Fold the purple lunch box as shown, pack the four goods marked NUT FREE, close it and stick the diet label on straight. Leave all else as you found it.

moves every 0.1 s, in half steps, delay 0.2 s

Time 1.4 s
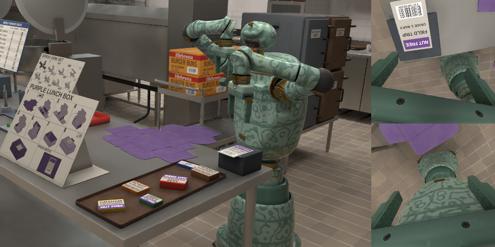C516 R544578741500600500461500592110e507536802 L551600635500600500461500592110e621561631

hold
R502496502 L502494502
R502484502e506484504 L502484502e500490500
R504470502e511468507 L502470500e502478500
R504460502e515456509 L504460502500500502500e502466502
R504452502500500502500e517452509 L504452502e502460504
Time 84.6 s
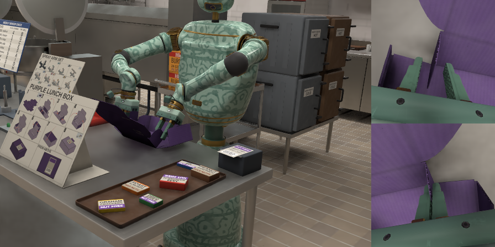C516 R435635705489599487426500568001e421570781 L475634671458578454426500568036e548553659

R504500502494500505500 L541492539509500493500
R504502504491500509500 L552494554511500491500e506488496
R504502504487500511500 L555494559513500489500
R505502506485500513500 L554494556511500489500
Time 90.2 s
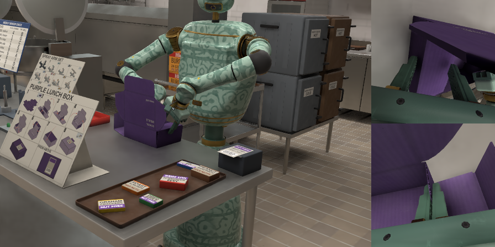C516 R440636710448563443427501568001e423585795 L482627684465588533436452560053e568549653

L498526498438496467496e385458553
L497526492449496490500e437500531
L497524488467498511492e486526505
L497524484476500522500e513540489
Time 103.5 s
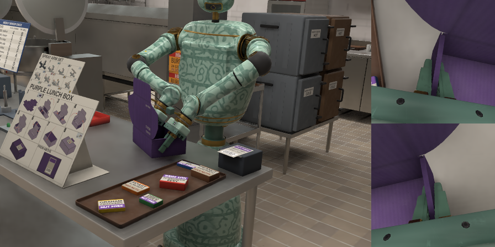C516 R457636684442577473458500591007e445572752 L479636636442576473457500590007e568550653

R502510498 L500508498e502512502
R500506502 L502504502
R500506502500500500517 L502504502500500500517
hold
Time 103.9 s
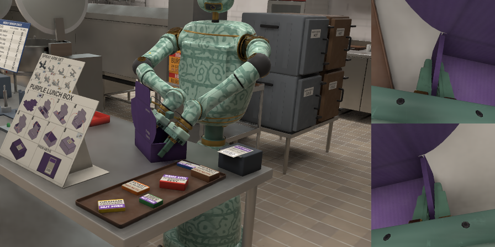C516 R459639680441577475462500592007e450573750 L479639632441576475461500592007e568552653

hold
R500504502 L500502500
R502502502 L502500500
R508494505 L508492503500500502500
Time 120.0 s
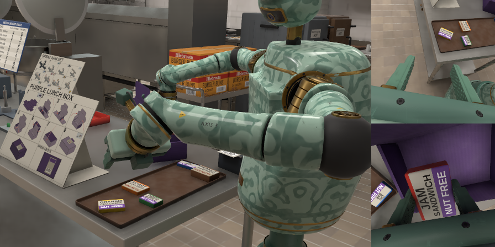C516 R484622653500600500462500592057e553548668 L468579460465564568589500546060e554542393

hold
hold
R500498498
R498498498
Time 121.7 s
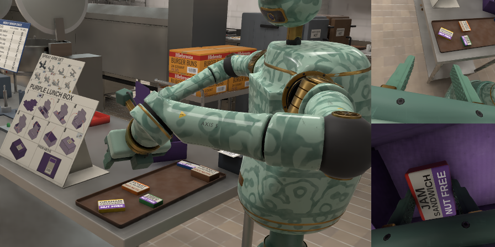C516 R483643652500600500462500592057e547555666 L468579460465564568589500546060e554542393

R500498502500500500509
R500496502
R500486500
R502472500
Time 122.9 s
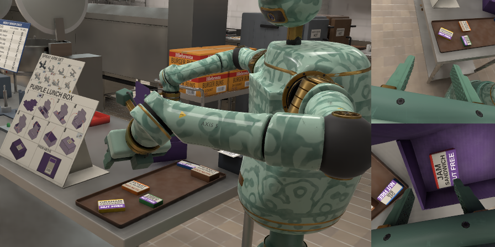C516 R488620643499600500462499592066e554547668 L468579460465564568589500546060e554542393

R545504363498504498500e441530487
R519506359498504498504
R477506364498504498500
R438508371498506498507
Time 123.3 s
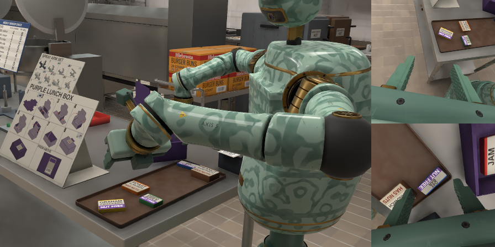C516 R499619615499600500464500593066e548551667 L469579460465564568589500546060e554542393

R418510375500506500500
R414510377500504500503
R415508383498504500500
R415508385498504502503
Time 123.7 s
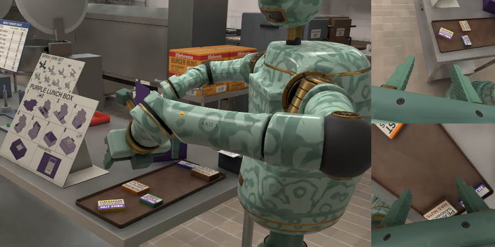C516 R488621586500600501468499595073e518562652 L468579460465564568589500546060e554542393

R416508391498506502500
R420508395
R426508402498504504500
R431506408498504504500
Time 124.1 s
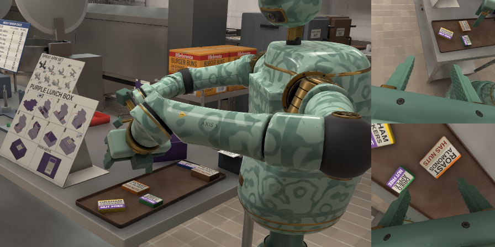C516 R469623561501600501472500596079e498566627 L468579460465564568589500546060e554542393

R436506417498504502500
R445506429
R467502457500502504500
R489500487
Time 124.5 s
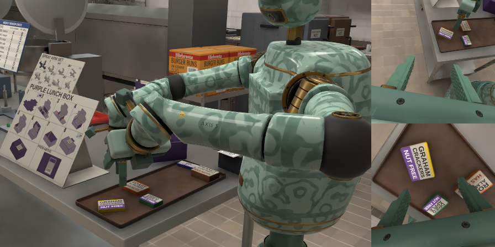C516 R454625541501600500475500597079e490567603 L468579460465564568589500546060e554542393

hold
hold
hold
hold
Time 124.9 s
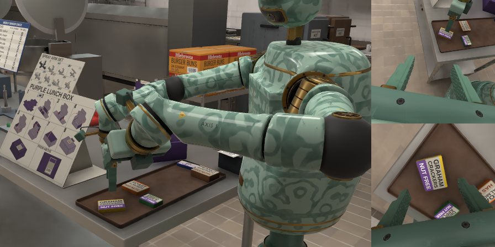C516 R450625535500600500475500597079e489567596 L468579460465564568589500546060e554542393

R500532500
R498568500
R498580498
R500574500500498500484
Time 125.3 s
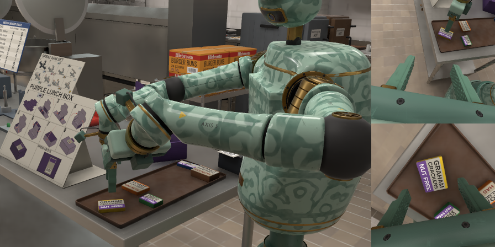C516 R450628535500600500475500597079e490568596 L468579460465564568589500546060e554542393

R500546500
R500516500500500502470
hold
hold
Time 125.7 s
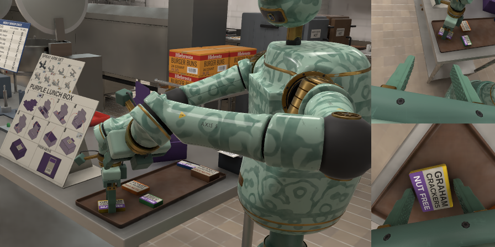C516 R449643535501600500475500597063e492576592 L468579460465564568589500546060e554542393

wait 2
R500498502
R500490502
R502456500
R506424504
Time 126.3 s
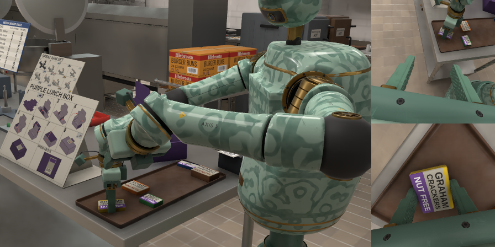C516 R449643535500600500475500597054e493576592 L468579460465564568589500546060e554542393

R518414524
R536420547
R558446575500496498500
R573474596
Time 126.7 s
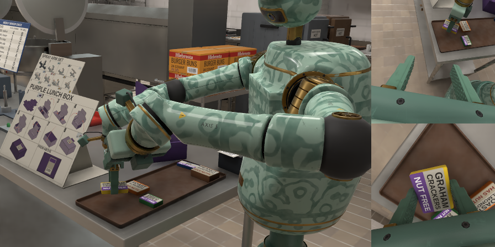C516 R452627538499600500475500597054e491570598 L468579460465564569589500546060e554542393

R580490607500496496500
R585494611500494496500
R589494616500494496500e571494618
R589494616502494496500e583492613
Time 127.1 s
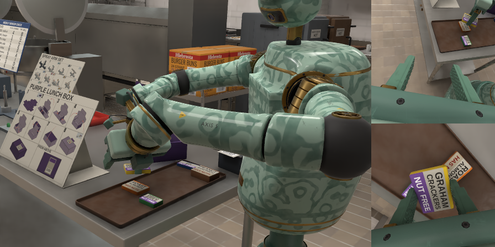C516 R468622559499600499472500596054e496566623 L468579460465564569589500546060e554542393

R591494618502494498500
R591494620502496498500
R587494619500496498500
R576494625500494498500
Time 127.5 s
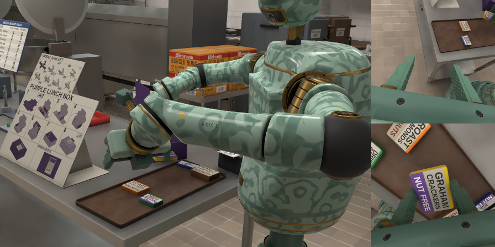C516 R487621585499600499468500595054e515563648 L468579460465564569589500546060e554542393

R542498630502494498500
R507500635502494498500
R476502628
R454502619500496500500
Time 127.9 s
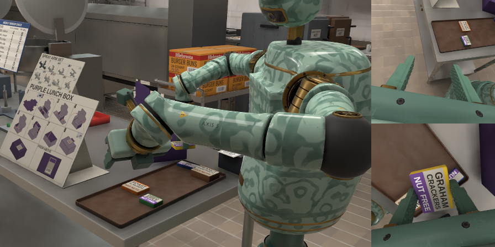C516 R499620613500600500464500593054e544553666 L469579460465564568589500546060e554542393

R447502612
R451504604502500502500
R456504595
R461502581
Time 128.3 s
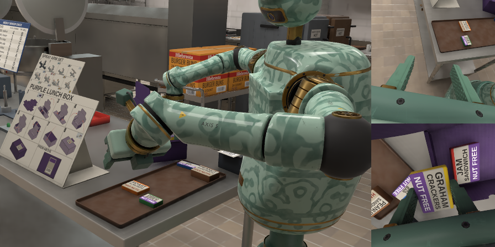C516 R490621638501600499461502592054e554548668 L468579460465564568589500546060e554542393

R476500548
hold
hold
hold
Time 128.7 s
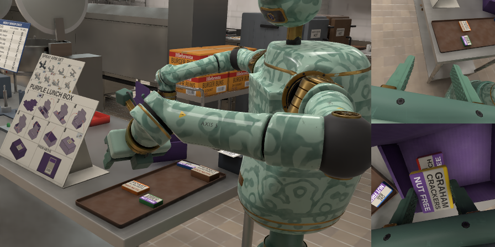C516 R484621653500600499462501592054e553549668 L468579460465564568589500546060e554542393

hold
hold
R500528500
R500556500
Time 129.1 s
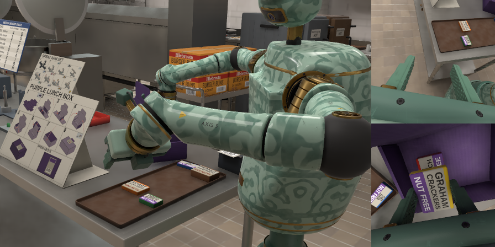C516 R484621652500600500462500592054e552549668 L468579460465564568589500546060e554542393

R500564500
R500558500
R502538500
R502516500
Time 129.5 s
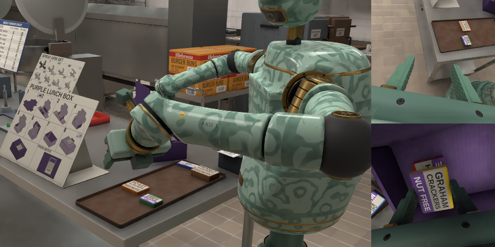C516 R483633652501600500462501592054e550551667 L468579460465564568589500546060e554542393

hold
R500500500500500500510
R500498500500500500509
R500494500
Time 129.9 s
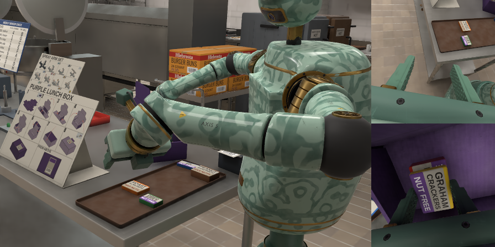C516 R484637652500600500462500592054e549553667 L468579460465564568589500546060e554542393

R500486500
R500474500
R500458504
R502442504
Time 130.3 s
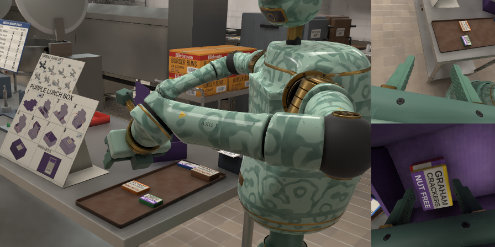C516 R483635653500600500462500592063e549553667 L468579460465564568589500546060e554542393

R511434491
R526440474504506498492
R542456453520530498500
R557478436535554495474
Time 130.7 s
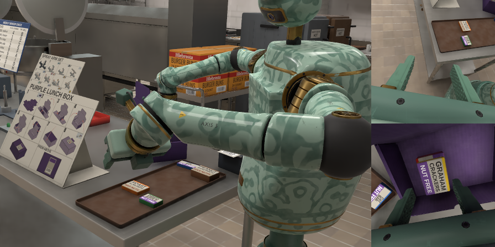C516 R485622652500600500462500593061e553549668 L468579460465564568589500546060e554542393

R562494431541564493500
R559504435541564493478
R553520440541562493500e422540478
R546542448541564493495
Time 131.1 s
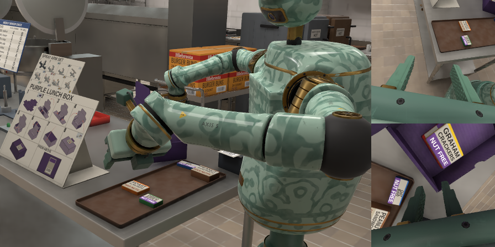C516 R497617638508597524500476597015e551549668 L468579460465564568589500546060e554542393

R537552459539560495500
R531556468535552495500
R520542482524536498500
R509518493510516499500
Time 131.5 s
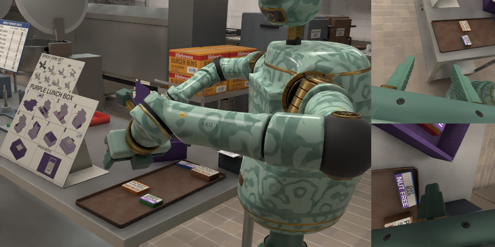C516 R506627628527586544539449576000e534559662 L468579460465564568589500546060e554542393

hold
hold
hold
hold
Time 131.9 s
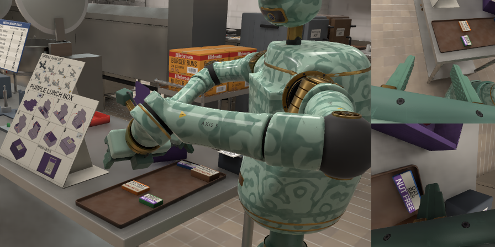C516 R508630626533582547547443567000e528562658 L468579460465564568589500546060e554542393

R502518500
R502538500
R500538500
R500530500
R500522498
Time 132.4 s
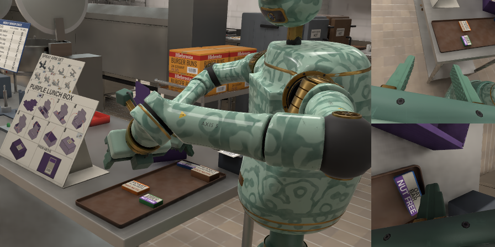C516 R508635626533582547547442567000e528564657 L468579460465564568589500546060e554542393

R500514498
R498508498
R496506494
R493506489
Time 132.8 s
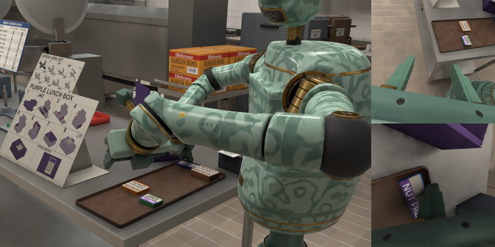C516 R508640626533582547547442567000e527567656 L468579460465564568589500546060e554542393

R489506485
R489506483
R491506485
R493506487
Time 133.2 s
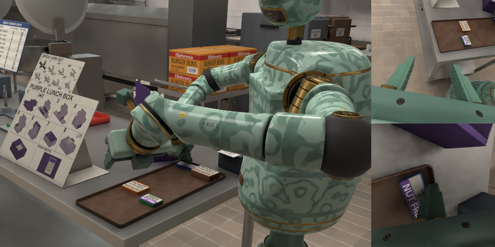C516 R506640624533582547547442567000e525568654 L469579460465564568589500546060e554542393

R495504492
R498496498
R500486500496500504516
R500478494483500513500
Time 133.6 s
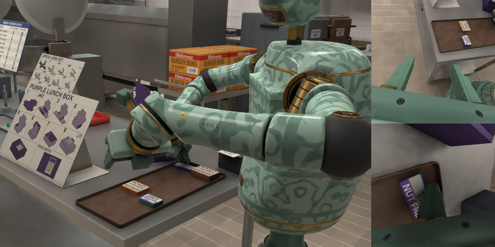C516 R505640621533582547547442567000e523568653 L469579460465564568589500546060e554542393

R497476486468500524538
R493474481455500531500
R492472479451500534515
R492472479453500532500
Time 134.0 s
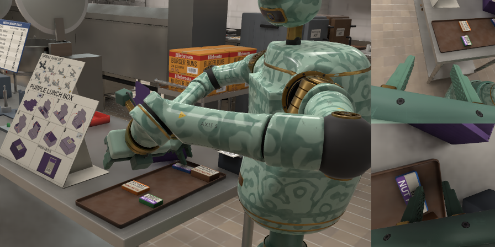C516 R504636620525590536552456574038e529565658 L468579460465564568589500546060e554542393

R492476479460500529500
R493486487476500518500
hold
hold
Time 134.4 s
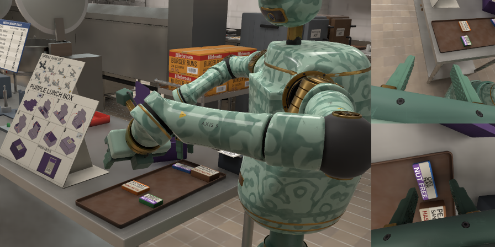C516 R503631615503600504557496582053e547555666 L468579460465564568589500546060e554542393

hold
R502498500
hold
R498512496
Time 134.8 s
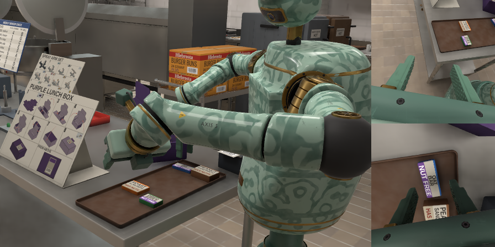C516 R502630615500600500558500582053e548554667 L468579460465564568589500546060e554542393

R495534490500504500500
R497550488500506500500
R498558494
R500546500500502500490
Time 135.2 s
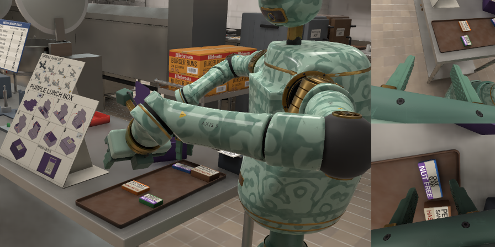C516 R502634614500600500558500581053e547556666 L468579460465564568589500546060e554542393

R502520500
R500504500500500502485
hold
hold
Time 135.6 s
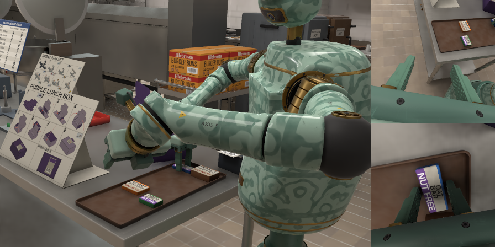C516 R501643613500600500560500580043e544561665 L468579460465564568589500546060e554542393

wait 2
R500496500
R500474500500498500500
R500434500500496500500
R497408512500482500500
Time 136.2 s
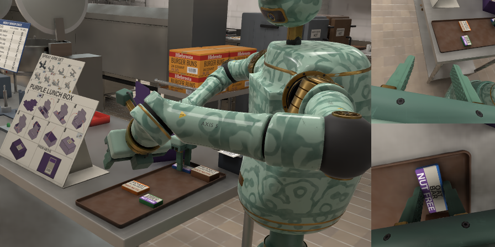C516 R501643613500600500560500580033e545561665 L468579460465564568589500546060e554542393

R493402534500458498500
R479422566500440498500
R458460603500432500500
R444488624500430500500
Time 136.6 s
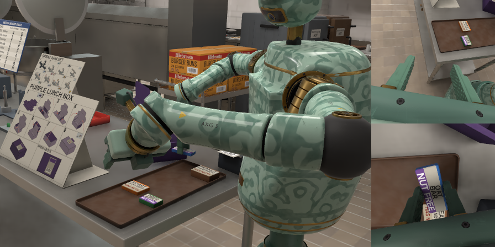C516 R500625616499600500546500589033e550552667 L468579460465564568589500546060e554542393

R441502630502430500500
R442504628502432502500
R444504620502436502500
R447504610504454502500
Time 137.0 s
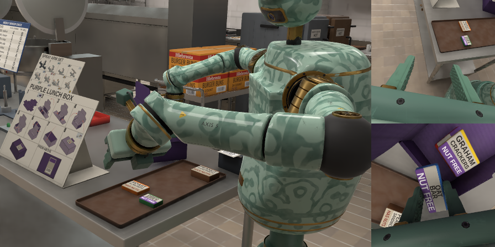C516 R490620641501600499494501600033e555547668 L468579460465564568589500546060e554542393

R452504600
R466502572502496502500
R485500533
hold
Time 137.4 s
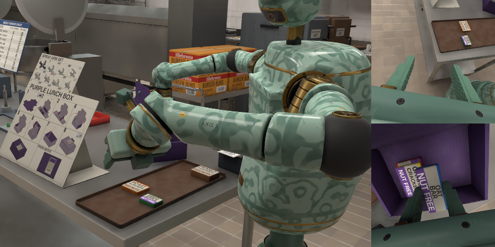C516 R478621666501600499462501592033e549551667 L468579460465564568589500546060e554542393

hold
hold
R500524500
R500550500
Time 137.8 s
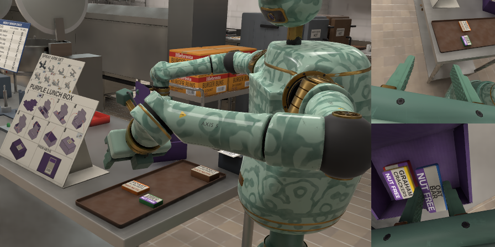C516 R476621670500600500461500592033e548552667 L468579460465564568589500546060e554542393

R500566500
R500572500502500500500
R500566500
R500554500
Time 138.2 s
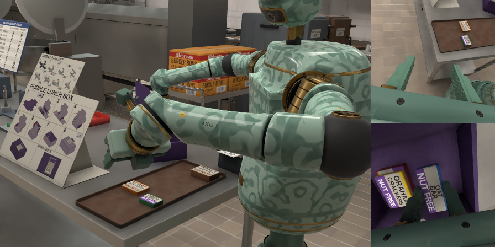C516 R476631670500600499462501592033e546555666 L468579460465564568589500546060e554542393

R502534500
R502514500
R500502498
R500500498500500500510
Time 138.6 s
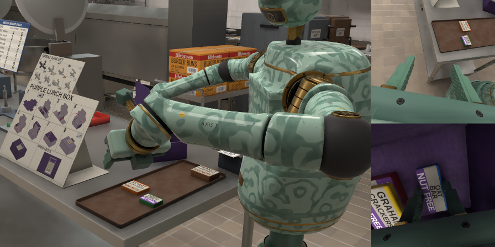C516 R476643670500600500462500592033e543560665 L468579460465564568589500546060e554542393

R500498500500500500509
R500496500
R500486500
R500472500
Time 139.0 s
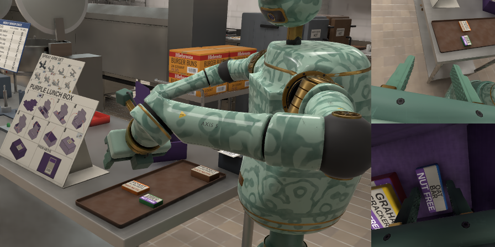C516 R476644670500600500461500592043e543560664 L468579460465564568589500546060e554542393

R502444500
R504420496
R510408481
R519412459
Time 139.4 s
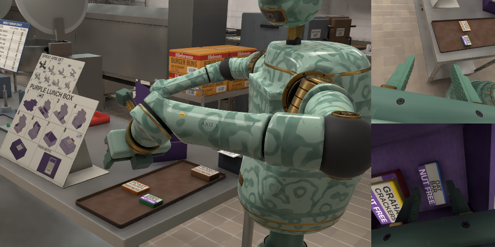C516 R476637670500600500462500592042e545557666 L468579460465564568589500546060e554542393

R536444427
R548476398498502498500
R556494382498514498500
R560500374498528498500
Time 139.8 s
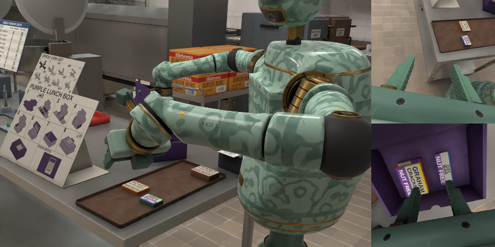C516 R480620660499600501462499592042e552549668 L468579460465564568589500546060e554542393

R563502371498536498500
R563502365496538498507
R555502360496540498500
R541504361498540498509e431548482
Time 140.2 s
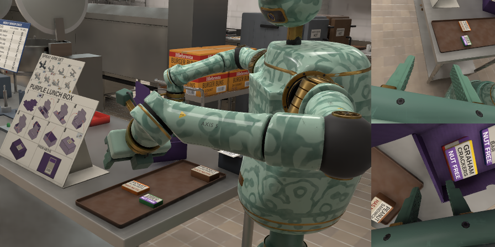C516 R493619634500600501479499598042e555547668 L468579460465564568589500546060e554542393

R511508358498540498500e393562461
R477510360498538500507e367566437
R459512366498538500500e366560417
R450510372498538500505
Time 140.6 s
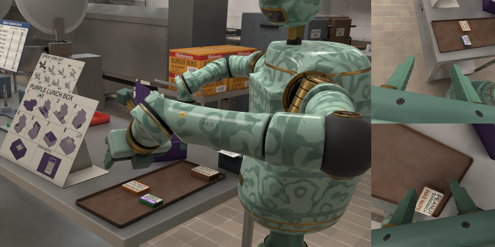C516 R501620603500600500510500600055e539558664 L469579460465564568589500546060e554542393

R450510378498536500500
R449510382500534500500
R453510390500532500500
R454510394498532500500
